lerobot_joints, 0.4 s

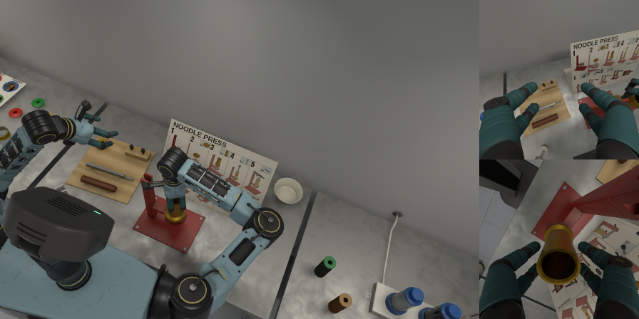R joints 75 34 -76 112 80 -99 48, 414 -84 225, 1 0 -100, 89 45 0, 54, tips 19 -35 131, 19 35 131, -19 36 131, -19 -35 131. L joints 42 40 -18 130 55 -98 113, 500 170 380, 63 -30 -71, -44 -90 -1, 62, tips 19 39 131, 19 -39 131, -19 -40 131, -19 40 131. Torso joints 789. Base. Camera -96 -274 1281, 57 1 -82, 21 -97 13
{"right_j1.pos": 74.9, "right_j2.pos": 34.3, "right_j3.pos": -76.1, "right_j4.pos": 111.9, "right_j5.pos": 79.8, "right_j6.pos": -99.4, "right_j7.pos": 48.2, "right_grip.pos": 48, "right_thumb_x.pos": 19.0, "right_thumb_y.pos": -34.8, "right_thumb_z.pos": 131.2, "right_index_x.pos": 18.6, "right_index_y.pos": 35.3, "right_index_z.pos": 130.6, "right_middle_x.pos": -18.6, "right_middle_y.pos": 35.5, "right_middle_z.pos": 130.8, "right_ring_x.pos": -18.6, "right_ring_y.pos": -35.1, "right_ring_z.pos": 130.6, "left_j1.pos": 42.2, "left_j2.pos": 40.5, "left_j3.pos": -18.0, "left_j4.pos": 129.7, "left_j5.pos": 54.8, "left_j6.pos": -98.1, "left_j7.pos": 113.3, "left_grip.pos": 56, "left_thumb_x.pos": 18.6, "left_thumb_y.pos": 39.2, "left_thumb_z.pos": 131.0, "left_index_x.pos": 18.6, "left_index_y.pos": -39.4, "left_index_z.pos": 131.0, "left_middle_x.pos": -18.6, "left_middle_y.pos": -39.7, "left_middle_z.pos": 131.3, "left_ring_x.pos": -18.6, "left_ring_y.pos": 40.0, "left_ring_z.pos": 131.2, "t1.pos": 789.3, "forward.pos": 0.0, "left.pos": 0.0, "turn_left.pos": 0.0}

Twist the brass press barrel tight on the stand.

{"right_j1.pos": 76.6, "right_j2.pos": 34.6, "right_j3.pos": -77.8, "right_j4.pos": 111.6, "right_j5.pos": 81.2, "right_j6.pos": -98.0, "right_j7.pos": -10.7, "right_grip.pos": 49, "right_thumb_x.pos": 19.0, "right_thumb_y.pos": -34.7, "right_thumb_z.pos": 131.2, "right_index_x.pos": 18.6, "right_index_y.pos": 36.2, "right_index_z.pos": 130.6, "right_middle_x.pos": -18.6, "right_middle_y.pos": 35.2, "right_middle_z.pos": 130.8, "right_ring_x.pos": -18.6, "right_ring_y.pos": -35.4, "right_ring_z.pos": 130.6, "left_j1.pos": 42.3, "left_j2.pos": 40.4, "left_j3.pos": -18.0, "left_j4.pos": 129.7, "left_j5.pos": 54.8, "left_j6.pos": -98.2, "left_j7.pos": 113.4, "left_grip.pos": 56, "left_thumb_x.pos": 18.6, "left_thumb_y.pos": 39.3, "left_thumb_z.pos": 131.0, "left_index_x.pos": 18.6, "left_index_y.pos": -39.2, "left_index_z.pos": 131.0, "left_middle_x.pos": -18.6, "left_middle_y.pos": -40.0, "left_middle_z.pos": 131.3, "left_ring_x.pos": -18.6, "left_ring_y.pos": 40.6, "left_ring_z.pos": 130.9, "t1.pos": 789.3, "forward.pos": -0.1, "left.pos": 0.0, "turn_left.pos": 0.0}
